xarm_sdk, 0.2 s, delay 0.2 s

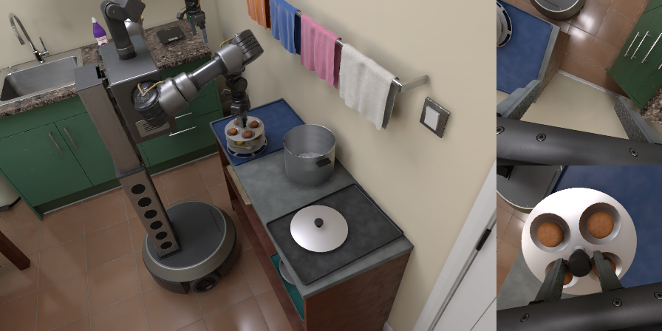R 437 -50 156, 1 0 -100, 69 72 0, 42. L 413 372 420, 0 0 -100, -16 99 0, 110. Base. Camera 46 -1363 1184, 20 69 -69, 91 -39 -12
right.set_servo_cartesian([436.8, -49.9, 155.6, 179.8, 0.2, 136.1])
right.set_gripper_position(321)
left.set_servo_cartesian([412.6, 372.0, 420.0, -179.8, -0.2, -170.6])
left.set_gripper_position(850)
base.move(0.0, 0.0, 0.0)

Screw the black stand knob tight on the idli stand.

right.set_servo_cartesian([437.3, -49.6, 155.8, 179.8, 0.2, 177.9])
left.set_servo_cartesian([412.5, 372.1, 419.9, -179.8, -0.2, -170.6])
